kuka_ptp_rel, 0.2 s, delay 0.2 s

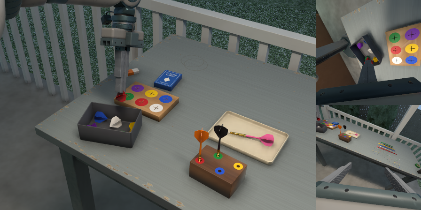R joints 57 29 -34 117 -111 80 -5, 638 -34 228, 41 71 -58, 90 -40 15, 128. L joints 10 107 -38 68 -41 92 106, 321 735 128, -6 -49 -87, 60 68 -42, 0. Torso joints 620. Camera 446 -143 741, -2 79 -61, 100 2 0

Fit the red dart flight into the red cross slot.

L: PTP_REL {A1 5.38, A2 -0.67, A3 -7.80, A4 -3.10, A5 7.39, A6 -2.66, A7 -6.45}
